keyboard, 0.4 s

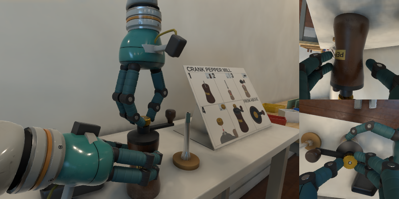R -11 76 261, -1 100 1, -72 0 -69, 17, tips 0 -18 145, 12 16 146, -12 16 146. L -24 149 250, 57 41 71, -78 1 63, 59, tips 0 39 146, 12 -37 147, -12 -37 147. Base. Camera 230, 0 17 99, 100 0 0

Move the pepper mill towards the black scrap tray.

R> x15 L> d6 f4 w6 x11 thumb 0 -4 0 index 0 4 0 middle 0 -2 0
